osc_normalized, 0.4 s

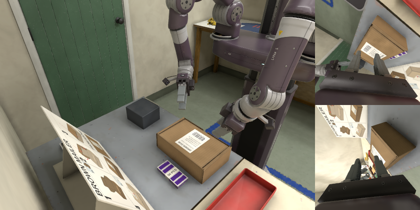R 428 -114 159, 74 57 -36, -35 -13 -93, 40. L 450 82 164, -7 -53 -85, 93 28 -25, 40. Base. Camera 960 357 643, -54 -62 -57, -74 67 -3

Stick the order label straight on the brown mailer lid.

done
